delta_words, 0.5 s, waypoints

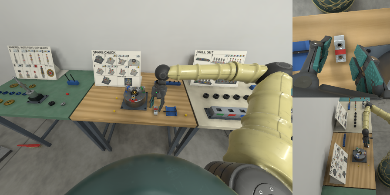R 67 503 423, -10 98 -18, -90 -1 44, 51. Base. Head -15 45. Camera 1425, 0 71 71, 100 0 0

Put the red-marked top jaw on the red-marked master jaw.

R right 1 down 3 away 3 tipaway 11 ccw 20 tipright 4 close 3 B500500500 E501500
